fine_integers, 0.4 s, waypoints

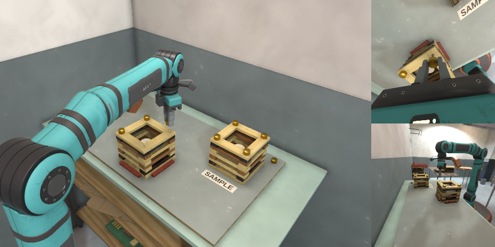R 610 230 199, 0 0 -100, -27 -96 0, 24. Base. Camera 43 -439 789, 58 59 -57, 73 -69 2
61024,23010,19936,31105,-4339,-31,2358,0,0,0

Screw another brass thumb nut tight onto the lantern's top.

61047,23009,17149,31135,-4342,-25,33,-3,-2,0
